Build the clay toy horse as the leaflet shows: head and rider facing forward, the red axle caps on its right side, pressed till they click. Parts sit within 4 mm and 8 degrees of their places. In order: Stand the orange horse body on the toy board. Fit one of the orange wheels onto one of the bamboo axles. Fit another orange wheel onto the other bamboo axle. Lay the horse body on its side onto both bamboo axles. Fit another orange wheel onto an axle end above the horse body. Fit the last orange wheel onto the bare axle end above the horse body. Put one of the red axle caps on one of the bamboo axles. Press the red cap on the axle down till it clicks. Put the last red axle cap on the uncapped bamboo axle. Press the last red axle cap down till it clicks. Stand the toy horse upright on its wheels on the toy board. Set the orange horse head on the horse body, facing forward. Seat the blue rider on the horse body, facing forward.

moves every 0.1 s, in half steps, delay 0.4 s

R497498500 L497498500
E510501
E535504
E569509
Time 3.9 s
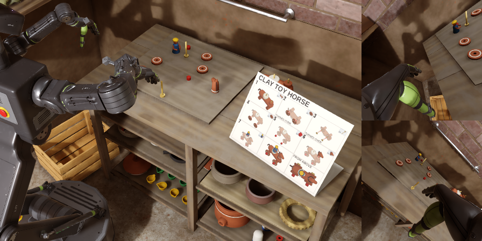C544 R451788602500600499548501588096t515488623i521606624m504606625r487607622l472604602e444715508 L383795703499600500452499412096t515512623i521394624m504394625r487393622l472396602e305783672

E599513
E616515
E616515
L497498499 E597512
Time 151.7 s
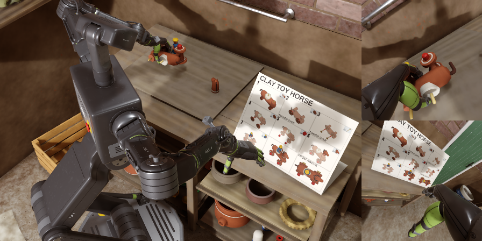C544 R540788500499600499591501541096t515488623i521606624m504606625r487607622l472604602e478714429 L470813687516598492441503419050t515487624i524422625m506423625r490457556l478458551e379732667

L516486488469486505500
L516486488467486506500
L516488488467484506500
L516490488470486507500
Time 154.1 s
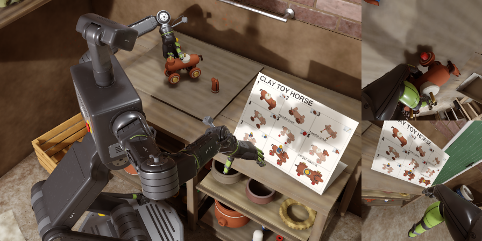C544 R540788500499600499591501541096t515488623i521606624m504606625r487607622l472604602e478714429 L490808668536517408506401484050t515485624i524420626m506421626r490457556l478458551e408782669

hold
L499494498500500500500
hold
hold
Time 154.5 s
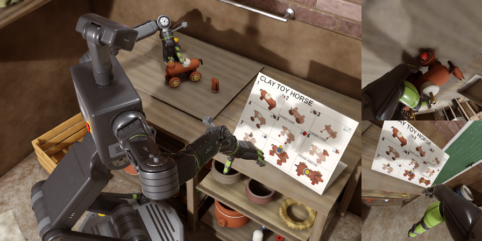C544 R540788500499600499591501541096t515488623i521606624m504606625r487607622l472604602e478714429 L490813668537516408506401485050t515485624i524420626m506421626r490457556l478458551e408784669

hold
hold
L498494497
hold
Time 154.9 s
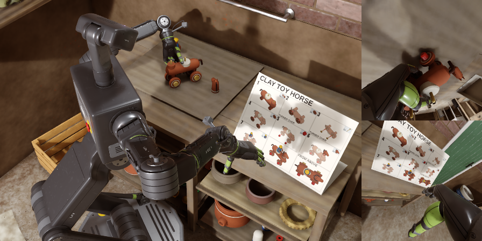C544 R540788500499600499591501541096t515488623i521606624m504606625r487607622l472604602e478714429 L490813668537516408506401486050t515485624i524420626m506421626r490457556l478458551e408784669

L498492497t502461488i498523495m500523492
hold
hold
hold
hold
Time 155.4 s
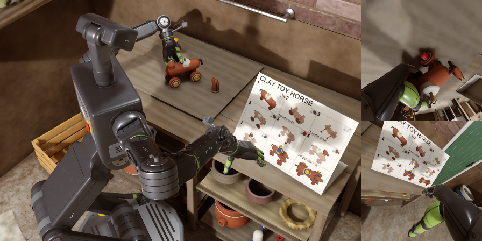C544 R540788500499600499591501541096t515488623i521606624m504606625r487607622l472604602e478714429 L490813668537516408506401485050t515485624i524420626m506421626r490457556l478458551e408784669

L499496498
L499500498499500498500
L499502498
L497504500
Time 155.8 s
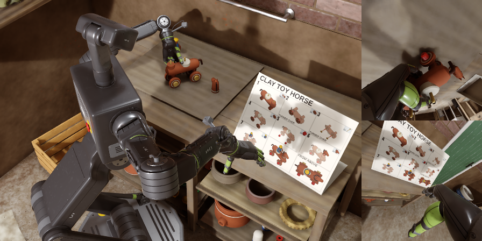C544 R540788500499600499591501541096t515488623i521606624m504606625r487607622l472604602e478714429 L490812668537516408506401486050t514485624i524420626m507420626r490457556l478458551e408784669

L497506500
L499494498
hold
hold
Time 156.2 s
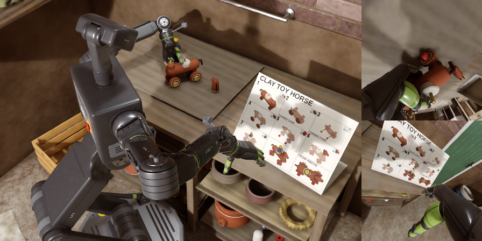C544 R540788500499600499591501541096t515488623i521606624m504606625r487607622l472604602e478714429 L490813668537515408505401486049t514485624i524421626m507421625r490457556l478458551e408784668

hold
hold
hold
L499498498t503465491i498520496m499520494
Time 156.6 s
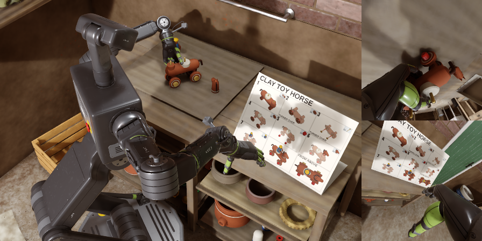C544 R540788500499600499591501541096t515488623i521606624m504606625r487607622l472604602e478714429 L490813668537515408506401486049t514485624i524421625m507421625r490457556l478458551e408784668

Lt501483498i499509499m500509498
Lt500501500i500499500m500499500
L499496498500502500500t500502500i500497500m500498500
Lt500504500i500496500m500496500
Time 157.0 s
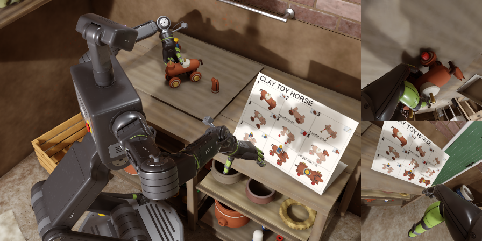C544 R540788500499600499591501541096t515488623i521606624m504606625r487607622l472604602e478714429 L490813668537515408505401486049t514485624i524421625m507421625r490457556l478458551e408784668

Lt500512499i500491500m500491500r500502502l500501501
Lt500509500i500490500m500490500r500502506l501502505
Lt500504500i500495500m499495500r500501505l500501504
Li500502500m499502500r500501504l501502504
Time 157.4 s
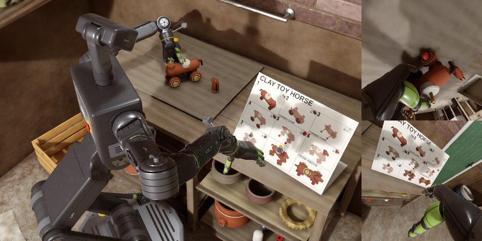C544 R540788500499600499591501541096t515488623i521606624m504606625r487607622l472604602e478714429 L490813668536515408505401486054t515487625i524418626m507418625r490457556l478458551e408784668

L496498508t500498500r500500502l501502503
L491496519m500503500r500500502l501501503
L486492535r500500502
L479490552t500498500i500501500m500503500r500500504l500499502
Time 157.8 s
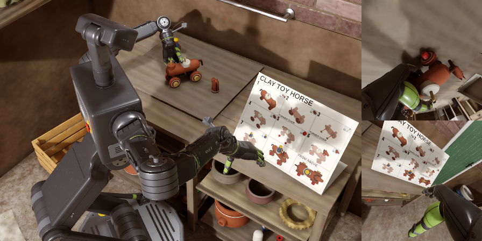C544 R540788500499600499591501541096t515488623i521606624m504606625r487607622l472604602e478714429 L490813668536515408505401486073t515496624i524408626m507409625r490459560l478460555e409784668

L484488553505504496500t500488500i500511500m500511500
L498486541511510495500
L516484525517516493500t500496500i500509500m500505500
L531484512522520489500t500497500m500503500
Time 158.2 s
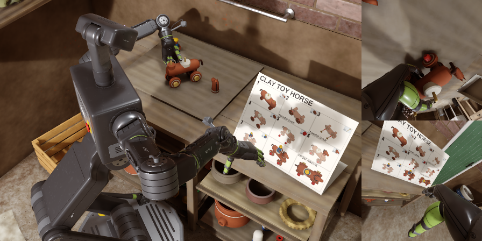C544 R540788500499600499591501541096t515488623i521606624m504606625r487607622l472604602e478714429 L488812672536515408505401486067t515495624i524412626m506413625r490460563l479461558e409783669

L541484505525524487500i500503499m500503499
L541482502525526487500t501500500i500501500m500502500
L541480502527524486500t500498500
L540482504527524486500t500499500i500499500m500499500
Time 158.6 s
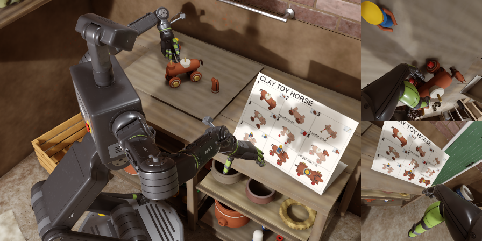C544 R540788500499600499591501541096t515488623i521606624m504606625r487607622l472604602e478714429 L487810682530520407500402479047t515484624i524422626m506422626r490460566l479461559e416780670

L538482502525524487500
L538482502525524487500
L540482501527524486500
L540482501527524486500
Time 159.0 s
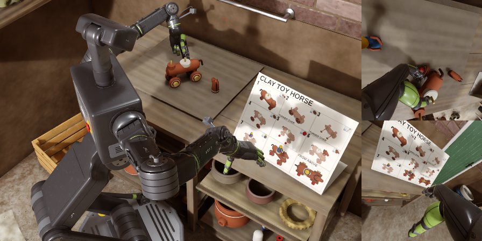C544 R540788500499600499591501541096t515488623i521606624m504606625r487607622l472604602e478714429 L496807683515535408485409463045t515484625i524424626m506424625r490460566l479461559e426776670

L537482500526524488500
L535484497526524488500
L532488487527524486500
L526492474525524484500
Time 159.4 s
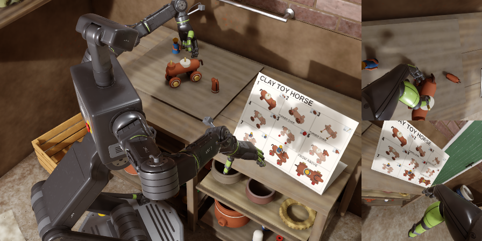C544 R540788500499600499591501541096t515488623i521606624m504606625r487607622l472604602e478714429 L504805684503552414467420450044t515483625i524424625m506424625r490460566l479461559e434773670

L520498463525526487500
L518500457525526487500
L519500454527524486500
L516500454527524486500
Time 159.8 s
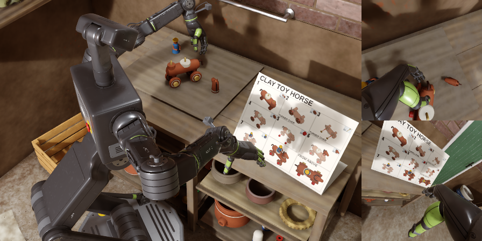C544 R541788500499600499591501541096t515488623i521606624m504606625r487607622l472604602e478714429 L512802684493568427450434444044t515483625i524424625m506424625r490460566l479461559e439771669

L516500454525526487500
L516502454525524487500
L516502454525524487500e493506500
L516502454525526487500
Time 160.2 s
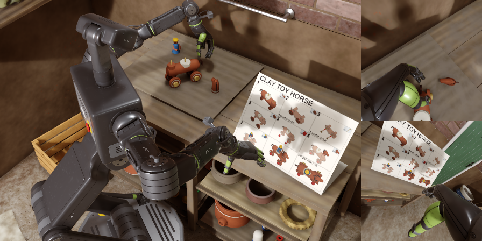C544 R541788500499600499591501541096t515488623i521606624m504606625r487607622l472604602e478714429 L517803676488582444432452444044t515483625i524424625m506424625r490460566l479461559e436774668

L516500454524526485500
L515502452524524485500
L515504452525524487500
L516504454525526487500
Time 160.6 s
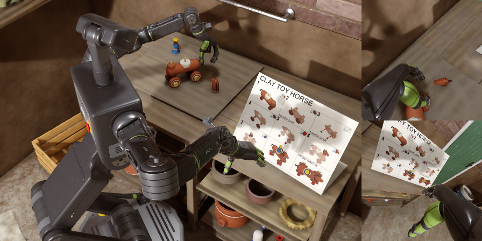C544 R541788500499600499591501541096t515488623i521606624m504606625r487607622l472604602e478714429 L521804666488592464418470451044t515483625i524424625m506424625r490460566l479461559e434776668

L514506458523524488500
L511510465519520489500
L507514475513514493500
L502514489506506495500
